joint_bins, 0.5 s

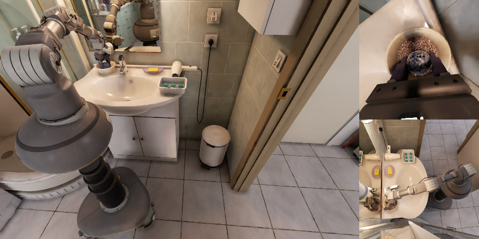R joints -64 77 -17 49 26 46 110, 396 602 43, 6 20 -98, 91 40 14, 55. Torso joints 243. Camera 58 -645 583, 47 55 -69, 76 -66 0

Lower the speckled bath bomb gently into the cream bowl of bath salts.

128 128 128 128 128 128 128 185 128
